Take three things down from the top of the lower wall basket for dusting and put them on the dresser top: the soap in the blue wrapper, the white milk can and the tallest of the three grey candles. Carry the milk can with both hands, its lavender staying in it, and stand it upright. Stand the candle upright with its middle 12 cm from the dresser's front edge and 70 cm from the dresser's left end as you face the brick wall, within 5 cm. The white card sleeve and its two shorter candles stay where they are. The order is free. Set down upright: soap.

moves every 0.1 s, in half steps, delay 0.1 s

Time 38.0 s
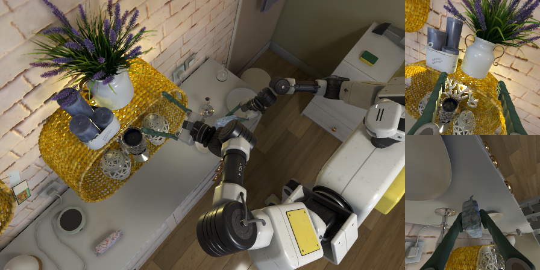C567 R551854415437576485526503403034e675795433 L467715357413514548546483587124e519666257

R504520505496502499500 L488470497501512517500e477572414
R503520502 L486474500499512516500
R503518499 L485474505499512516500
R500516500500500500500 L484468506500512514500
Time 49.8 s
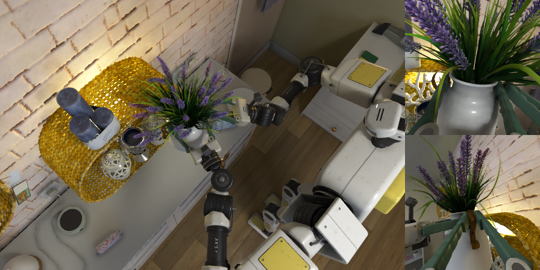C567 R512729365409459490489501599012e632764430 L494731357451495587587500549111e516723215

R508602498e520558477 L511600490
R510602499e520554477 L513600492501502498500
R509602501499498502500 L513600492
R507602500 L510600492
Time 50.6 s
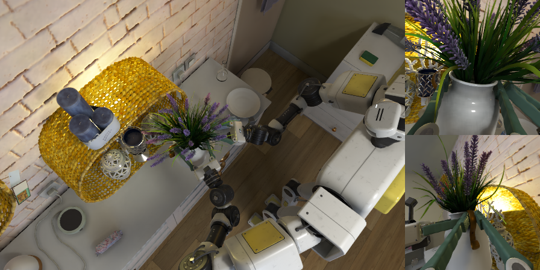C567 R515773363410458489488501599012e639786416 L497775355450494586586500550111e507741236

R502598504500500500500 L507596497500504500500e506560523
R501592506 L506588499e517564506
R501580506 L504578498e520558494
R501566503 L505564496501504498500e522548488
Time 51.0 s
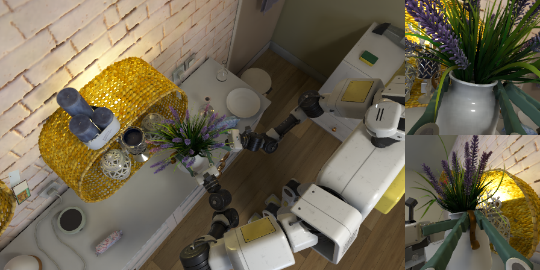C567 R515791363410457488487501599012e641793408 L497793355450494586586500550111e508752240

R501546503 L505544496e517532489
R502528504 L504524498e511516490
R501516506500502500500 L506512499500504500500
hold
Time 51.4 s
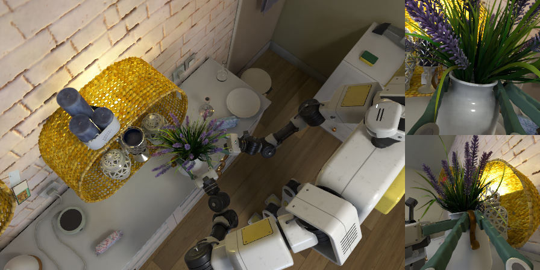C567 R516801363410458489487501599012e642797400 L498803354450494586586500550111e512761240

hold
R499504504 L504500498
R499514504e505516503 L504512498e510516478
R502532504499500497500e513540509 L507530497499504497500e520544458
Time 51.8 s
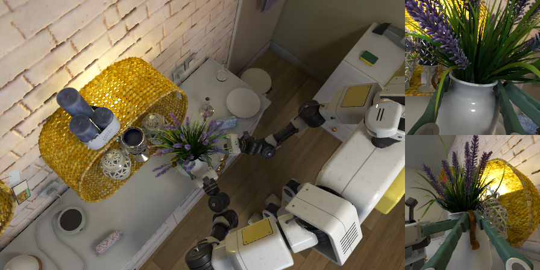C567 R515802363410458489487500599012e643798399 L498804354450494586586500550111e513763238

R503550502e518562509 L508546495e523562453
R502552504498502499500e516570501 L507548497500504500500e523566458
R502552504e512568500 L504548498e522564466
R499540504e508558505 L504536498e515554474
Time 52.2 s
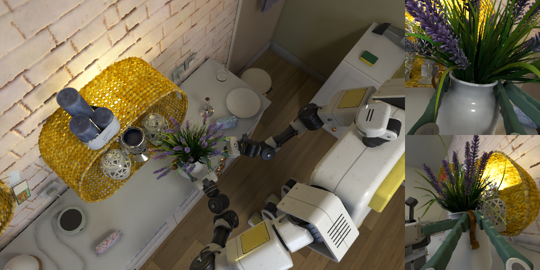C567 R516812362409459489487502599012e646809400 L498814354450496586587500550111e517775232

R498532506e506554509 L504530498e511548479
R500532507e506552509 L504530501e513550480
R500534507501502503500e506552506 L504530501e513550480
R499532504e507554504 L503530499e516552479
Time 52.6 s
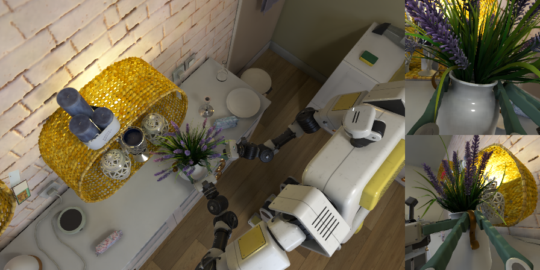C567 R516821362409459489487502599012e647821401 L498823354450496587587500550111e520787227

R498530506e508554505 L503526499504502501500e517550478
R498518506e509550508 L503516499e517544478
R498504506501500503500e508530503 L503502499e519528479
Le514510485
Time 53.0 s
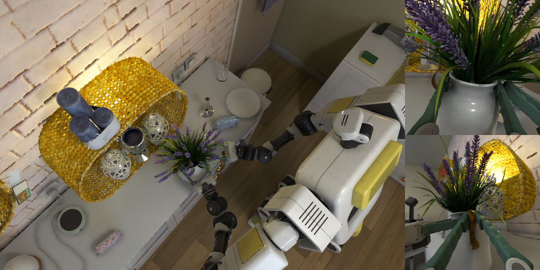C567 R516828363410459488487501599012e649834403 L498829354450495586587500550111e525800222

L504494498503504499500
hold
hold
R501504506 L506502499503504499500
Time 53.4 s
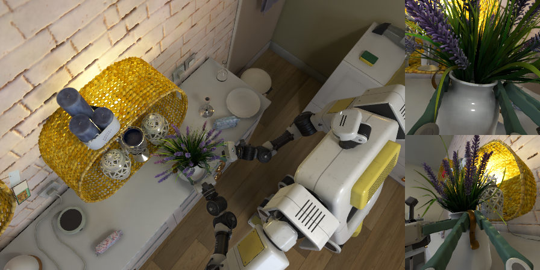C567 R515827363410458488487500599012e649834403 L497829354450494586587500550111e526800222

R501508506 L506506499
R501510506501502503500 L506508499504504501500
R499512504 L504508498
R499512504501500503500 L504510498503502502500
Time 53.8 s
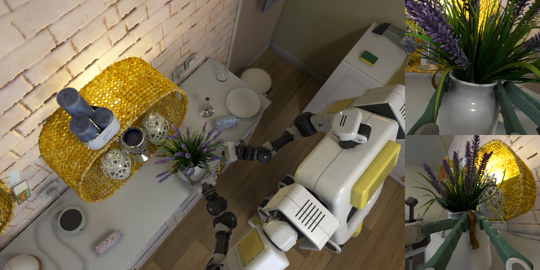C567 R516828363410457488487499599012e649834402 L498830354450493586587501550111e526801222

R501512506 L506508499
R501512506502502501500 L506510499504504501500
R501512503502502501500 L504510498504504501500
R499512504 L504510498
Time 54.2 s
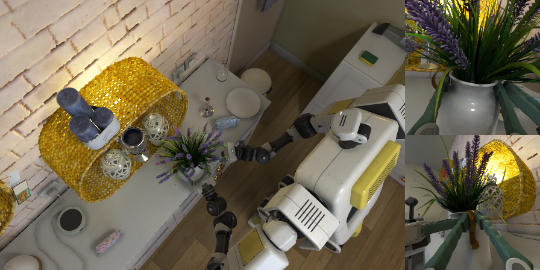C567 R516831363411456487487497599012e649834400 L498833354450491586587501550111e528804223

R499512504499500502500 L504508498502502501500
R499512504 L504508498
R499512504 L504510498
R499510504500502500500 L506508499503504499500
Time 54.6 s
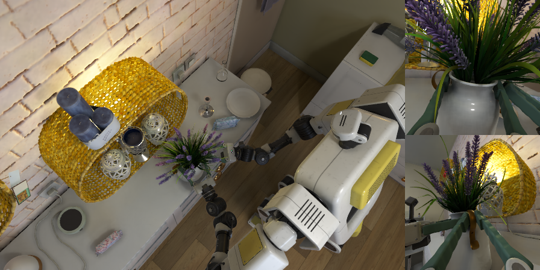C567 R516833363411455487487497599012e648834397 L498835354450491586586502550111e528805224

L506504499
R501504506
hold
hold
R500500500500500500500
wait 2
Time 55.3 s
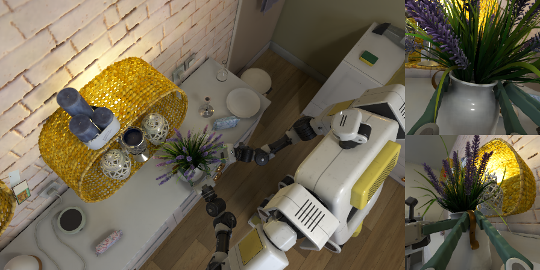C567 R516834362411455487487496599012e648835397 L498835354450490586587502550111e529806224

L504502501
R500500500500500500500
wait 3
R500500500500500500511
hold
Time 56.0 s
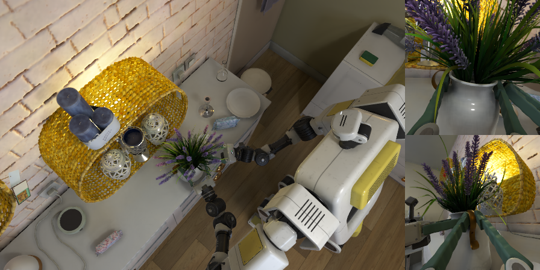C567 R516834362411456487488496599013e648835397 L498835354451490587587502549111e528806224

hold
hold
hold
R502502497 L503502502
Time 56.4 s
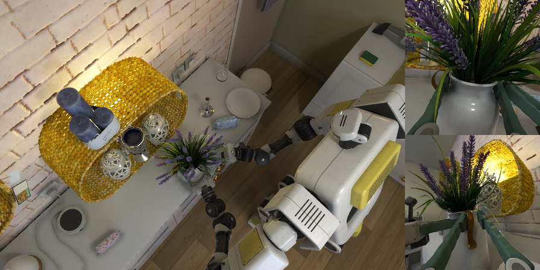C567 R516834363411456488488496599023e648835397 L498835354452490587587502549111e528805224

R509508501497498501500 L503502502501500498513
R521516504
R534524506498498499540
R545524508500500500540 L503502495
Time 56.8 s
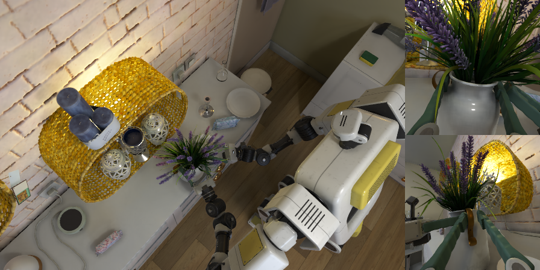C567 R520836364411455488488497599024e652836398 L498835354452490587587501548124e528805224

R547526509500500500540 L507504485
R546530511501500498540 L510506470
R536516507500500500540 L520508463499500502500
R527514506500500500540 L527508448
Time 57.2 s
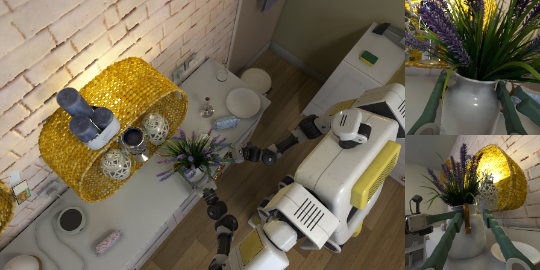C567 R528841366411456488488497599060e658838401 L500836350452489587587500549124e529805222

R521508504499500502537 L536512433
R517504504 L543510423
R513500502 L546512418
R509496501 L546512418
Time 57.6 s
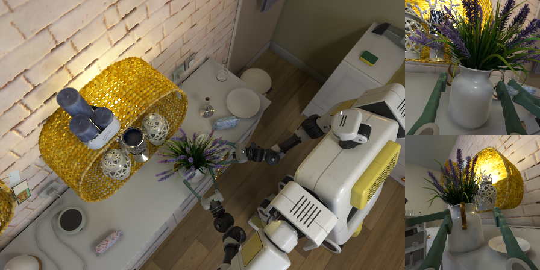C567 R533843367411455488488497599104e662839402 L509838335452490587587501549124e532800215

R507492500 L545512417
R507488500 L527506422
R507482500 L507496431500498500500e512468470
R507478500 L479482436501496498500e509456468
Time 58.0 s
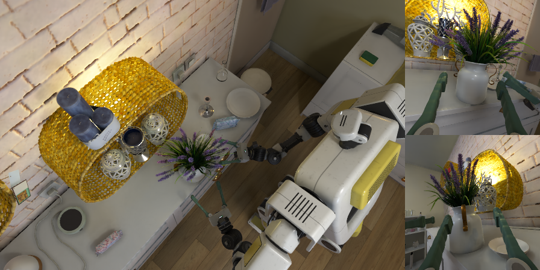C567 R534841367411455488488497599104e664839404 L516840318452490587587501549124e535794207

R511474502 L452470438501496498500e501442469
R511474502 L433462435501496498500e488428475
R507478500500498500481 L425458435499494497500e478424486
R504488501 L439464451e479440496
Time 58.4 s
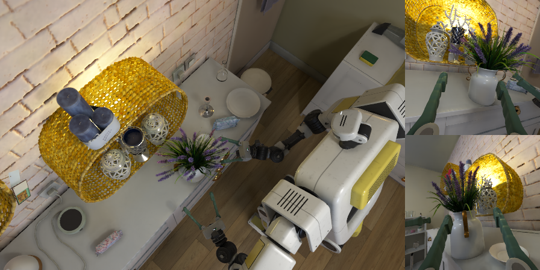C567 R537835367411455488488497599104e665838409 L505833303449491586586500551124e535780201

L460474469500496500500e484464502
R500500500 L474482478500494500500e484476506
L477484480
L476484482
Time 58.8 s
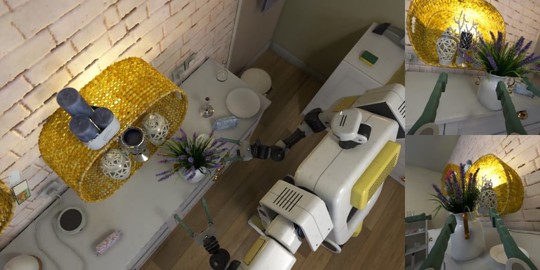C567 R537834367411455487487498599085e666838410 L496827296447492584585500553124e529768202

L476484482500498500500
R500500500500500500481 L479486481e496482499
L483488486500496500500e504488493
L489488491e504488493
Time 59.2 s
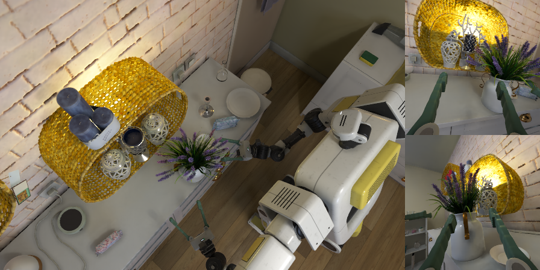C567 R537834367411455487487497599074e666838410 L492824292446493584584499554124e527764202

L492488495e498490499
L492490497e501490496
L491490496e501490496
L492488495501498498500e499490497
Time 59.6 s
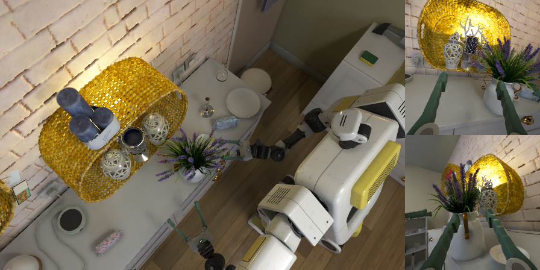C567 R537834367411455487487498599066e666838410 L490821291445493583584499555124e527761202

L492488495e499492497
L492490497e510492488
L492492497e529496474
L492488497e541498467
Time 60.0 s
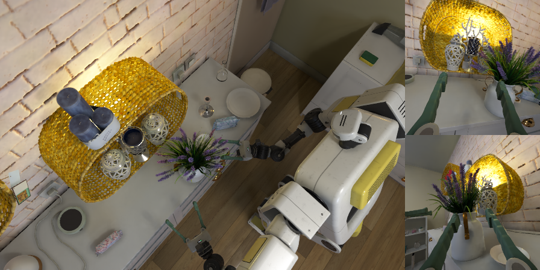C567 R537834367411455488487498599066e666838410 L488820291444493583583499556124e529759200

L492486495e548494462
L492488495e544498469
L492490495500500500500e526496481
L492490495500498500500e518494488
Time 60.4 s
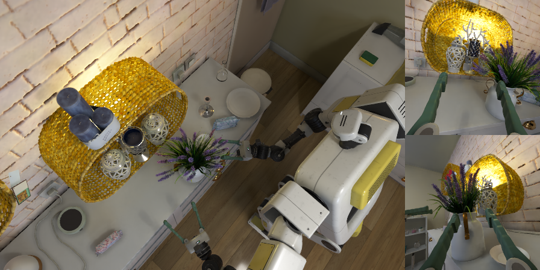C567 R537834367411455488487498599066e666838410 L487817290444492583583499556124e537758194

R499500502500500500484 L492490495e514492490
R500500500 L485470497500498500500e541490474
L476444501501498498500e575484458
L472422503503496499500e585482457
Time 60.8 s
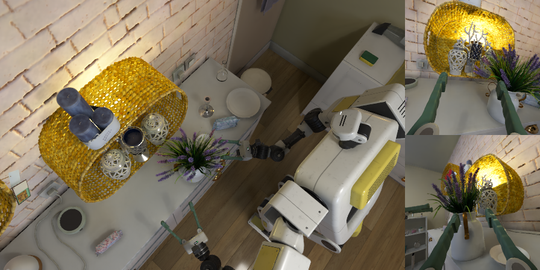C567 R537834367411455487487498599061e666838410 L484812289443492582582498557124e543756190

R500500500500500500481 L472408510502496501500e583490464
R500500500500500500476 L471398519502496501500e582502470
R500500500 L473394523503494499500e575520477
Re498496499 L474392521503494499500e560530484
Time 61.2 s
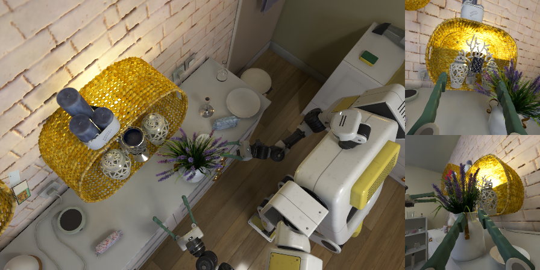C567 R537834367411455488487498599026e666839411 L476788293440490579580497560124e564756182

L474392521502496501500e545540493
R500500500 L473394523502496501500e521544501
R506510502 L470398524503494499500e500548507
R517512504 L469396525503494499500e477528509
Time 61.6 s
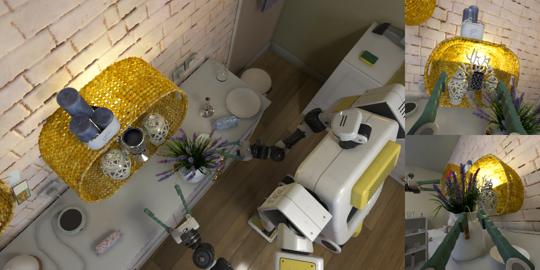C567 R537834367411455487487498599026e666838410 L471768297437489577578497563124e570763181

R530518505 L469396525503494499500e458512513
R543528504500500500524 L469400530501496498466e445498515
R551534507 L466398530500496500500e432476520
R552534508500500500540 L463400531498494499500
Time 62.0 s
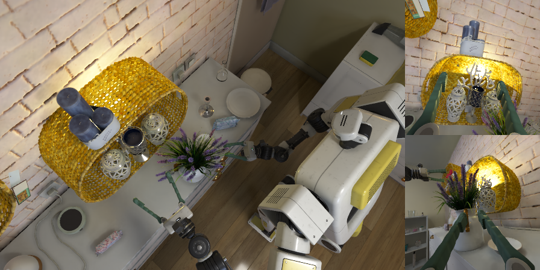C567 R544839368411455488487497599032e671839411 L464745303434488575575495566124e562766183

R549534506500500500531 L461402534499494497500
R539524506 L460402536499494497500
R528520504 L456408538496494495500
R518510502 L454410542497494493500
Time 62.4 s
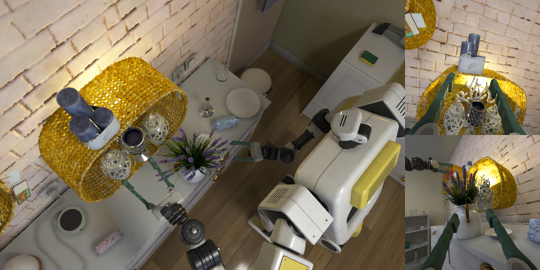C567 R555846369411455488487497599069e680841411 L454721311431491572572495569090e540757192

R509504501 L450412544495494492500
L448416547493492493500
L447418549493492493500
L446420551494494491500
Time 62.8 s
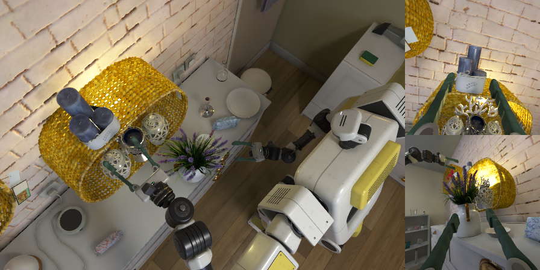C567 R556846369411455488487497599069e680841411 L444704320428497570570493572090e524749204

L443426551494494491500
L442438553494494494500e441446598
L442462553495496497500e458464580
L444488549
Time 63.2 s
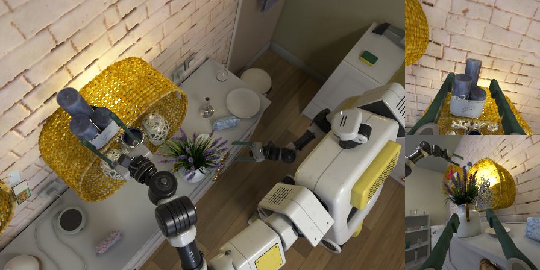C567 R556846370412455488487497599069e680840411 L430689333426505567567493574090e506735229

R500502500 L458498535
L473504520
hold
L497502501
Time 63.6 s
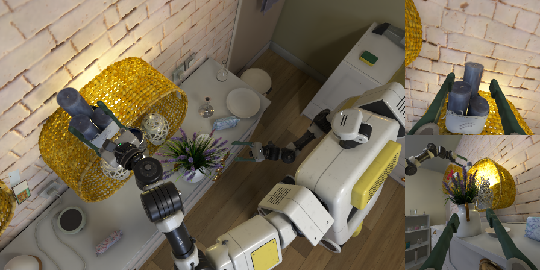C567 R556847370411455488487497599069e680840410 L424689338426505567567493574090e504733234

L500500500
hold
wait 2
L502500497
L503500495
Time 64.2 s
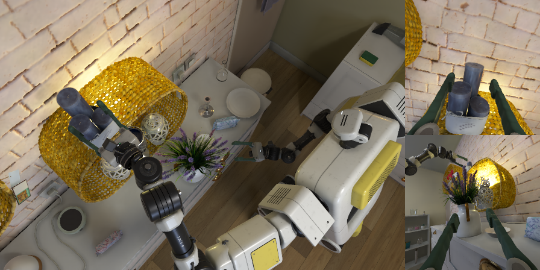C567 R556847370411455488487497599069e680840411 L424689338426505567566493574090e504733234

hold
hold
hold
R489498498500500500462 L494500506
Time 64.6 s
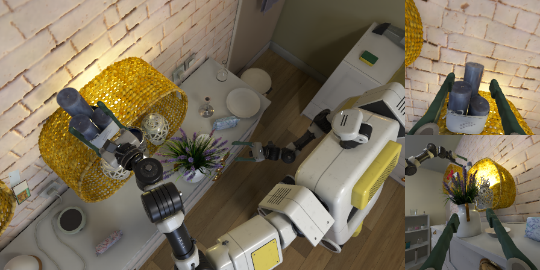C567 R556847370411455488487497599069e680840411 L424689338426505567566493574090e504733234

R477492492 L487500513
R453486484498500499500 L476502525
R433482478498500496500 L464502536500498500500
R419478474 L460502543
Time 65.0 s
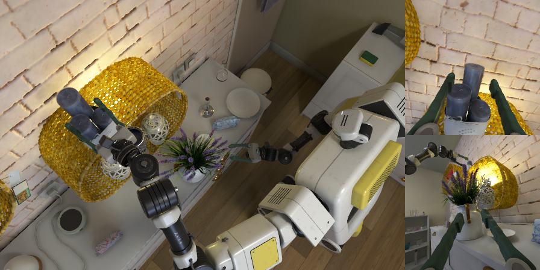C567 R549844367411455488487498599038e676840409 L420689342426505567566493574090e503732236

R413474472499500497500 L458502542
R413474472498502496500e430494471 L463502535e488494545
R418474473e435492472 L470500528
R432476480499500497500 L477502521
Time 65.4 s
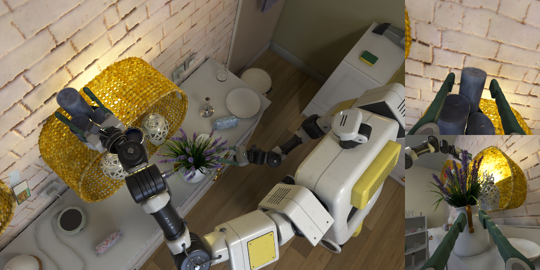C567 R530839361410457489488500599031e662839402 L412689350425505566566493575090e500730246

R447478490 L486498515500500500460
R466486494 L494500506500500500460
R475488498 L499500502500498500460
R485494505 L500500500500498500466
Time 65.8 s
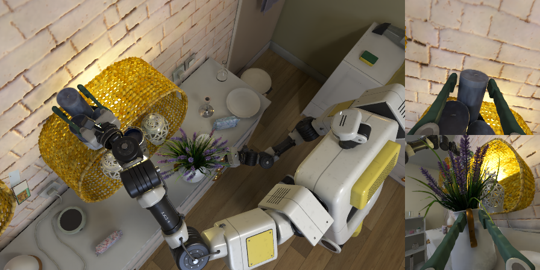C567 R519834358410457489488500599031e651836397 L409689353425505566566493575065e499729250

R492498509
R496502514 L500500500
R496500514
R496500514
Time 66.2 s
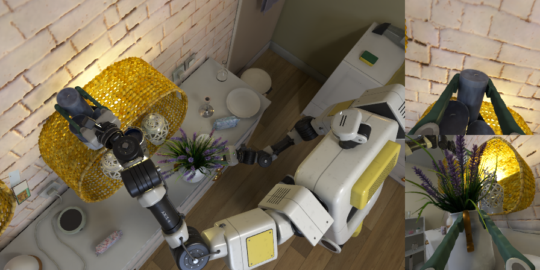C567 R517834361410458489488500599032e650836398 L409689353425505566565493575060e499729250

R493500515
R493500515
R494500513
R494500513
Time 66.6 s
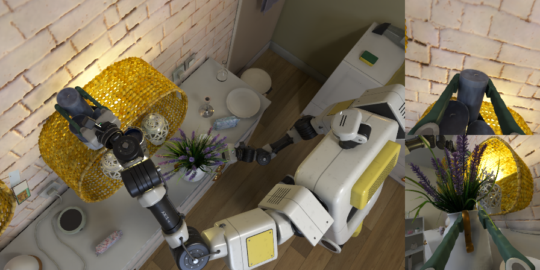C567 R516834363410458489488500599032e650835398 L409689353425505566565493575060e499729250

R494500513
R495500511
R497502508
R499502504
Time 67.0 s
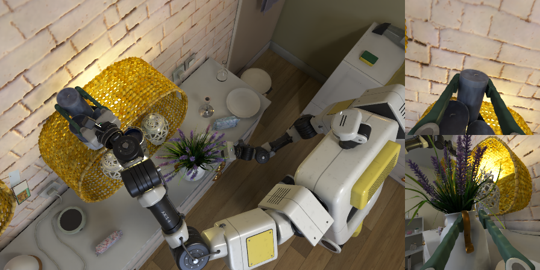C567 R515834366410458489488500599032e649835399 L409689353425505566565493575060e499729250

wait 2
R500500500
L500498500
R505502496 L500492500
R513506494 L500484500
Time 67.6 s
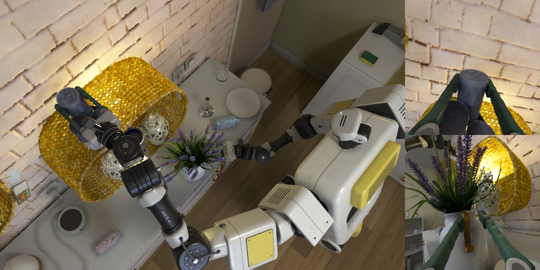C567 R515834366410458489488500599031e650835400 L409689353425505566565493575060e499729250

R525512497 L501468498
R537516502500500500540 L502452497
R546518506500500500540 L501442496
R549520508499500502540 L499432497e504462531
